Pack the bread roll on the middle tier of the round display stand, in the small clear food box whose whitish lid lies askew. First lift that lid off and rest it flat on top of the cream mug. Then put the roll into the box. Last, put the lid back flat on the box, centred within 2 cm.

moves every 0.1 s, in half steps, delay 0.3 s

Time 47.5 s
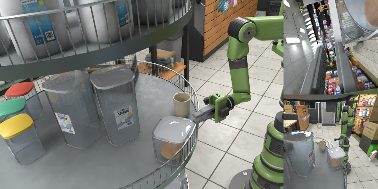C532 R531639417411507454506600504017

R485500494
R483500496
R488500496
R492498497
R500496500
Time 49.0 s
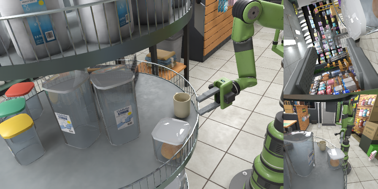C532 R536628421412514454512599506058

hold
hold
hold
hold
hold
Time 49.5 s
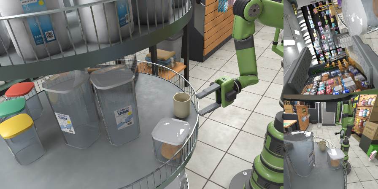C532 R537627421412514454512599507070

hold
hold
hold
hold
hold
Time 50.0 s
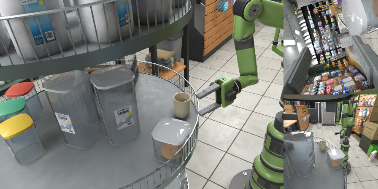C532 R537627421412514454512599507070

done
